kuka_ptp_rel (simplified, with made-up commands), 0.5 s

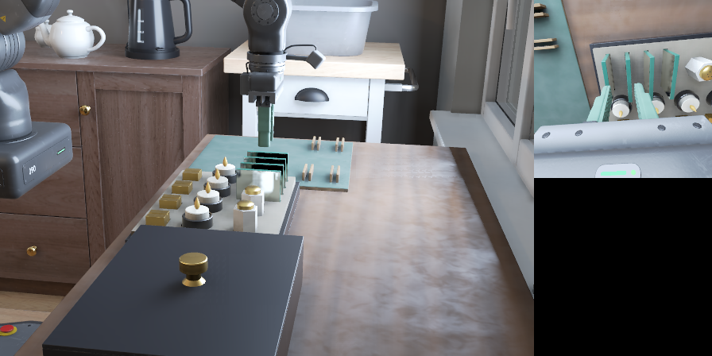R joints -1 48 76 0 56 0, 620 -59 132, 0 0 -100, 1 -100 0, 32. Torso joints 435. Base. Camera 800 -1253 464, -14 94 -32, 99 15 1

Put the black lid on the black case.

PTP_REL {A1 11.39, A2 0.71, A3 -4.62, A4 0.01, A5 3.90, A6 -11.40}
GRIP(52.5)
